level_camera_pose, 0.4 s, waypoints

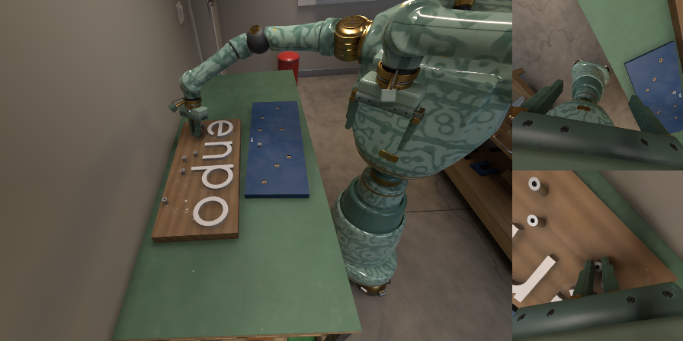R -292 640 832, -12 97 -20, -85 1 53, 14. L 243 364 444, 0 100 0, -75 0 67, 110. Base. Camera 698, -4 73 69, 100 6 0
R427660458488597480415501553014 L561591361500600500425500567110 B500500500

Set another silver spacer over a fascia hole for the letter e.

R427659458488597480415501553000
